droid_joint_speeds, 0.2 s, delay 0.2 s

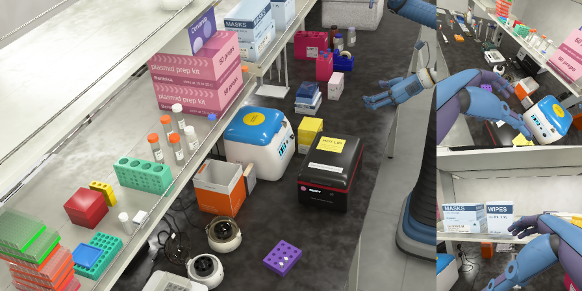R joints 95 35 -42 128 -128 90 -79, 580 -21 1404, 44 69 -58, 89 -25 38, 116, tips 15 -27 139, 23 111 142, 6 111 142, -11 111 137. L joints 84 123 -40 119 98 -66 103, 374 693 1385, 79 -40 -47, -34 -92 22, 74, tips 15 4 142, 24 -86 142, 6 -85 142, -9 -31 70. Torso joints 315. Camera 176 2025 2231, 42 -67 -61, -89 -42 -14

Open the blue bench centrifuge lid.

[0.00, 0.00, 0.00, 0.00, 0.00, 0.00, 0.00, 0.00, 0.000, 0.000, 0.000, 0.000, 0.000, 0.000, 0.000, 0.000, 0.000, 0.000, 0.000, 0.000, 0.07, -0.13, -0.14, 0.02, -0.20, -0.07, 0.12, 0.36, 0.000, 0.000, 0.000, 0.000, -0.005, 0.000, 0.000, 0.000, 0.000, 0.000, 0.000, 0.000, 0.000]
